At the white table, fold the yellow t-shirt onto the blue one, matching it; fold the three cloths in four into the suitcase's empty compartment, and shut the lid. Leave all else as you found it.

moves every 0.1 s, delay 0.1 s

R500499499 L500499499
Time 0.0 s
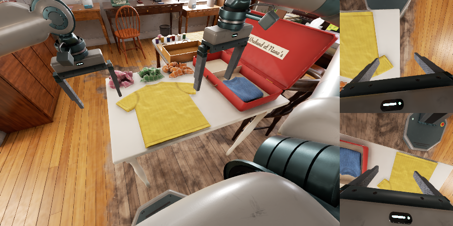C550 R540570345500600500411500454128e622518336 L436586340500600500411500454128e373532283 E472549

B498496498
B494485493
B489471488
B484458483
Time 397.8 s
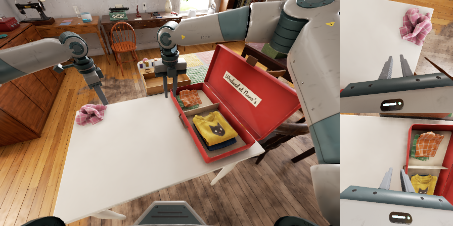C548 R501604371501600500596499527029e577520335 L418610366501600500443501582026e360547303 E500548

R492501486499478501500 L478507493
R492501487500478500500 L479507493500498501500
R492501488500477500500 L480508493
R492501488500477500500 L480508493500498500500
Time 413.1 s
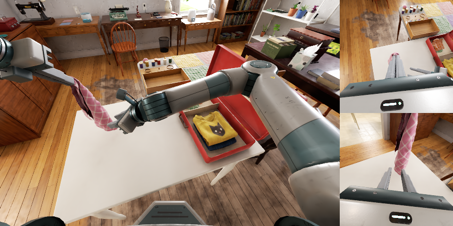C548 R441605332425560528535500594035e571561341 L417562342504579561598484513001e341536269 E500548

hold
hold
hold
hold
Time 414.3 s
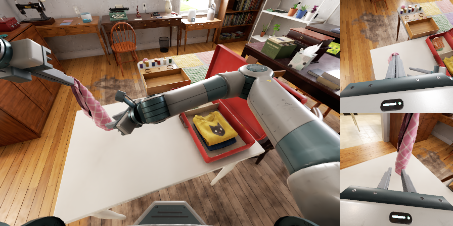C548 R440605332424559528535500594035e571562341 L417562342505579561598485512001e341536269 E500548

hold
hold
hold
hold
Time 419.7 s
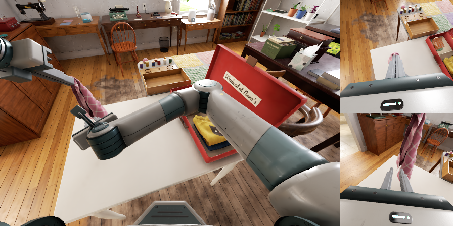C548 R422602330438550561570500572024e534573336 L418562342505579561598485512001e342536269 E500548

R500492499
R498487500
R497483501
R495480502e496485502
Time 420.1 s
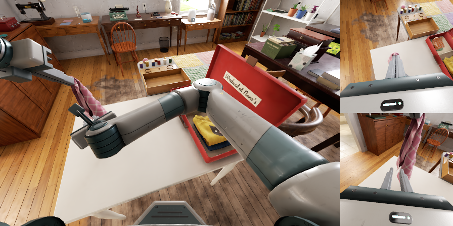C548 R421600330438550561570500572024e534572336 L418562342505579561598485512001e342536269 E500548

R494480503
R493482504
R493484505
R492488505
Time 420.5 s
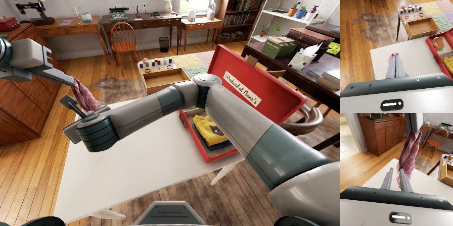C548 R419593332438550561570500572024e532567336 L418562342505579561598485512001e342536269 E500548

R492492506
R491495507
R491499508
R490502508
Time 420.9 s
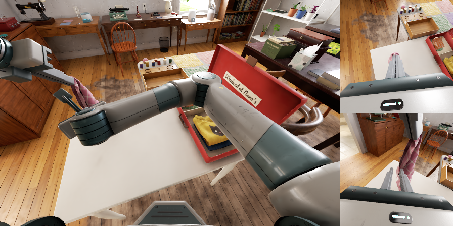C548 R416592334438550561570500572024e530566336 L418562342505579561598485512001e342536269 E500548

R490506509
R490508509
R491509510
R493508508
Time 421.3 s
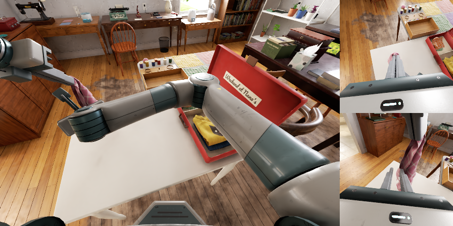C548 R413594337438550561570500572024e529567336 L418562342505579561598485512001e342536269 E500548

R495507506
R497504503
R499502501
hold
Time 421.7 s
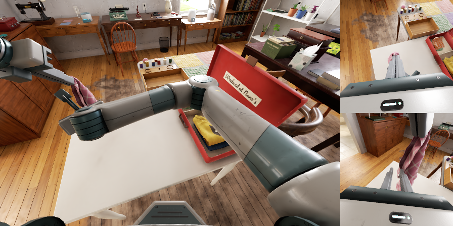C548 R411596339438550561570500572024e529568335 L418562342505579561598485512001e342536269 E500548

hold
hold
hold
hold
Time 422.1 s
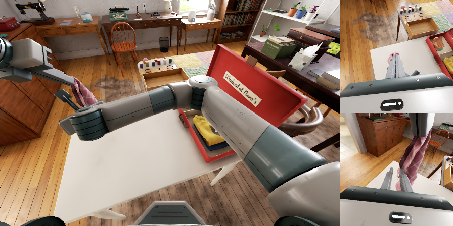C548 R411596339438550561570500572024e529568335 L418562342505579561598485512001e342536269 E500548

hold
hold
hold
hold
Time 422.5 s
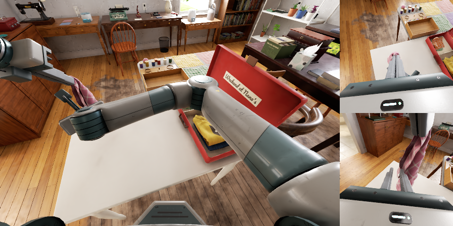C548 R411596339438550561570500572024e529568335 L418562342505579561598485512001e342536269 E500548

hold
hold
hold
R502497497
R504495495
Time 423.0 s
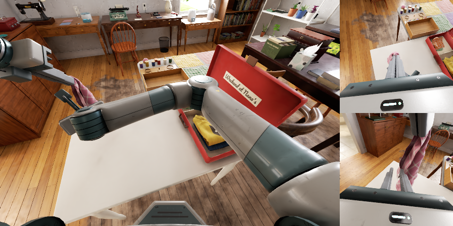C548 R411596339438550561570500572024e529568335 L418562342505579561598485512001e342536269 E500548

R505493493
R507492492
R507492493
R508493495
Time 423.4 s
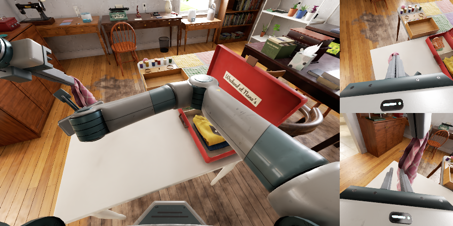C548 R412595338438550561570500572024e529568335 L418562342505579561598485512001e342536269 E500548

R507495499
R506498502e505496502
R502500505
R499502506
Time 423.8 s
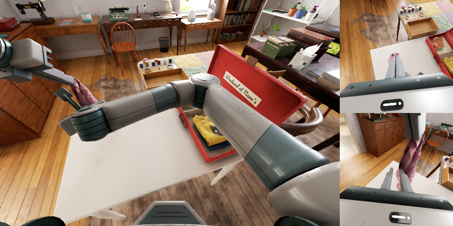C548 R414594338438550561570500572024e531567336 L418563342505579561598485512001e342536269 E500548

R497504506
R495504505
R495504504
R495502502
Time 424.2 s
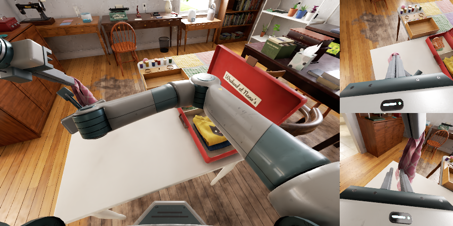C548 R412595340438550561570500572024e530567336 L418563342505579561598485512001e342536269 E500548

R497501501
hold
hold
hold
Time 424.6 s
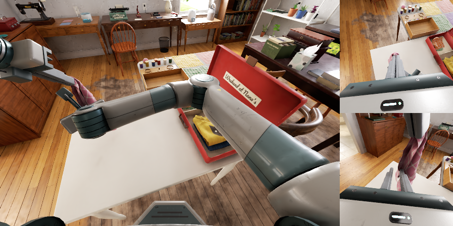C548 R411596340438550561570500572024e530568335 L418563342505579561598485512001e342536269 E500548

hold
hold
hold
hold
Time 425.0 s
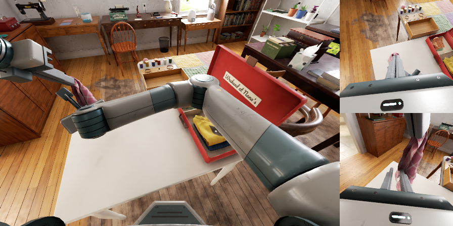C548 R411596340438550561570500572024e530568335 L418563342505579561598485512001e342536269 E500548

hold
hold
hold
hold
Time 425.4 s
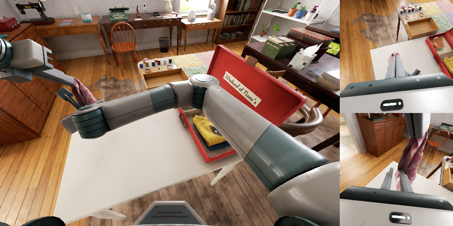C548 R411596340438550561570500572024e530568335 L418563342505579561598485512001e342536269 E500548

hold
R500500498
R499501498
R497504497
R496505496
R496508496
R496509496
